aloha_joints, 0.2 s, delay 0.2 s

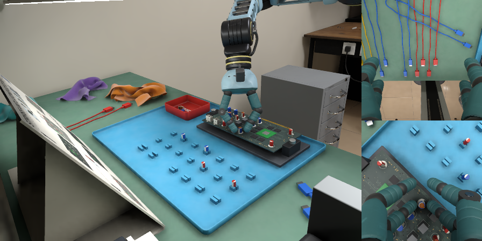R joints 76 85 -91 120 -93 53 -103, 442 -286 60, 29 31 -91, 73 -68 0, 14, tips 19 -15 131, 19 15 131, -19 15 131, -19 -15 131. L joints 96 27 -72 86 -86 111 -29, 489 103 266, 0 0 -100, 0 -100 0, 112, tips 19 66 131, 19 -66 131, -19 -66 131, -19 66 131. Torso joints 655. Base. Camera 890 139 381, -50 -75 -43, -81 58 -9
[1.679, 0.476, -1.265, 1.509, -1.492, 1.931, -0.508, 1.00, 0.019, 0.066, 0.131, 0.019, -0.066, 0.131, -0.019, -0.066, 0.131, -0.019, 0.066, 0.131, 1.331, 1.479, -1.593, 2.097, -1.626, 0.931, -1.794, 0.12, 0.019, -0.015, 0.131, 0.019, 0.015, 0.131, -0.019, 0.015, 0.131, -0.019, -0.015, 0.131, 0.655, 0.000, 0.000, 0.000]

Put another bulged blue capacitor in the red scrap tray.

[1.679, 0.475, -1.265, 1.508, -1.493, 1.931, -0.509, 1.00, 0.019, 0.066, 0.131, 0.019, -0.066, 0.131, -0.019, -0.066, 0.131, -0.019, 0.066, 0.131, 1.329, 1.477, -1.594, 2.094, -1.627, 0.928, -1.795, 0.01, 0.019, -0.008, 0.131, 0.019, 0.010, 0.131, -0.019, 0.010, 0.131, -0.019, -0.010, 0.131, 0.655, 0.000, 0.000, 0.000]
